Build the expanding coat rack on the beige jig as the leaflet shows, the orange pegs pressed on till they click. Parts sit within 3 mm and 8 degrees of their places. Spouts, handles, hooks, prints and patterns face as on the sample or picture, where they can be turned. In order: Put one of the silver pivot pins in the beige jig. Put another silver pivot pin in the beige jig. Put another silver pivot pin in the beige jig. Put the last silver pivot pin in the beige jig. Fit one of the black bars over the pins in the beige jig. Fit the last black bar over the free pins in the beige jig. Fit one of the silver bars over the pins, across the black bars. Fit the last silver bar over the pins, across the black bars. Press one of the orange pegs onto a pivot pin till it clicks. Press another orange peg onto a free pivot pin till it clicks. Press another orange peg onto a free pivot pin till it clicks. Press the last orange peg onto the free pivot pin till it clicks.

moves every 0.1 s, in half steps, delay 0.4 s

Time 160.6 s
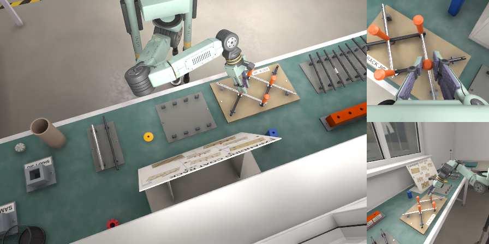C566 R569747404543585468439501421028e462708386

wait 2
R500482500500500500511
R500462500500500500533
R498442501
R494430505500500500540
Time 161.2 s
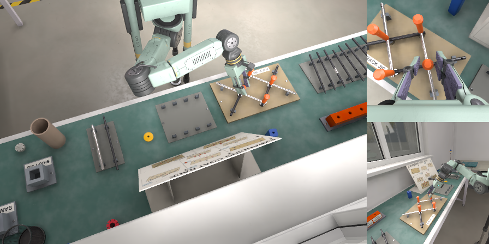C566 R569747404542585468439501421037e462708386

R482430513500500500540
R471442521500500500540
R466456525498500501540e484488509
R466470525498500501540
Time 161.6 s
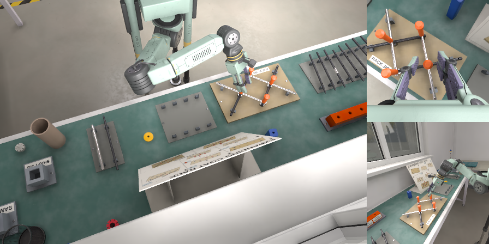C566 R569738404542585469439501421052e462703387

R474480519500500500537
R482488513
R490494507
hold
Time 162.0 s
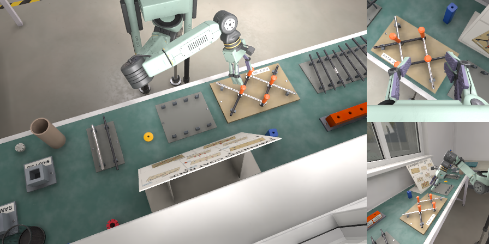C566 R563726409542585468439500421087e459700390

hold
hold
hold
hold
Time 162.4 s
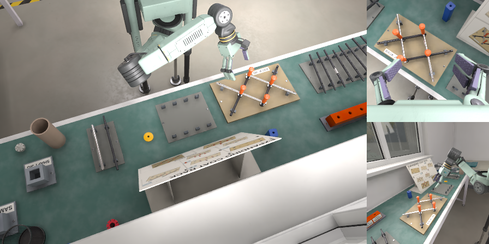C566 R559723411543585468439501421120e457700390

hold
hold
hold
hold
